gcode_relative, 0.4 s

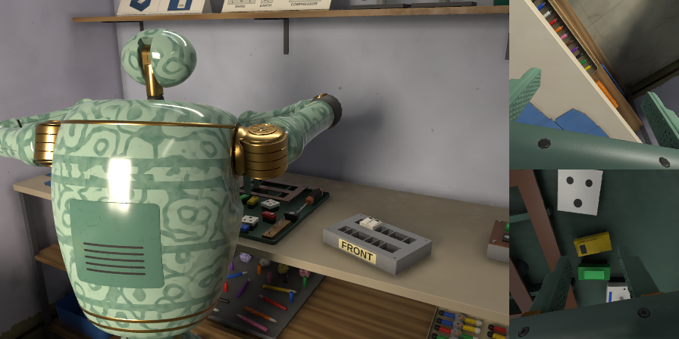R 549 -130 75, -1 0 -100, -96 30 1, 50. L 438 351 126, -1 0 -100, -37 93 0, 110. Base. Camera -815 -396 595, 93 18 -31, 18 -98 -2

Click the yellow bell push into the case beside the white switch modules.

T1 G91 G1 X0.5 Y0.1 Z-2.3
